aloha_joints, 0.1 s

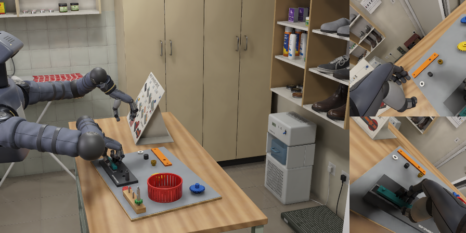R joints 83 24 -97 120 42 -81 88, 456 10 46, 0 1 -100, 97 24 0, 11, tips 15 34 124, 24 59 126, 7 60 125, -10 42 56, -22 42 51. L joints 76 42 -59 118 55 -99 63, 528 153 192, 0 0 -100, -100 0 0, 45, tips 15 -17 124, 21 -77 126, 4 -77 125, -12 -78 122, -27 -80 109. Torso joints 675. Base. Camera 399 -1708 828, 18 93 -32, 98 -19 -1
[1.328, 0.737, -1.036, 2.055, 0.959, -1.726, 1.091, 0.47, 0.015, -0.017, 0.124, 0.021, -0.077, 0.126, 0.004, -0.077, 0.125, -0.012, -0.078, 0.122, -0.027, -0.080, 0.109, 1.440, 0.415, -1.694, 2.095, 0.727, -1.421, 1.537, 0.12, 0.015, 0.034, 0.124, 0.024, 0.059, 0.126, 0.007, 0.060, 0.125, -0.010, 0.042, 0.056, -0.022, 0.042, 0.051, 0.675, 0.000, 0.000, 0.000]

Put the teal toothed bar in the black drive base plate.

[1.327, 0.738, -1.035, 2.055, 0.959, -1.725, 1.091, 0.47, 0.015, -0.016, 0.124, 0.021, -0.077, 0.126, 0.004, -0.077, 0.125, -0.012, -0.078, 0.122, -0.027, -0.080, 0.109, 1.425, 0.422, -1.701, 2.105, 0.695, -1.417, 1.558, 0.01, 0.019, 0.050, 0.119, 0.022, 0.051, 0.123, 0.006, 0.053, 0.121, -0.010, 0.043, 0.056, -0.022, 0.042, 0.051, 0.675, 0.000, 0.000, -0.001]
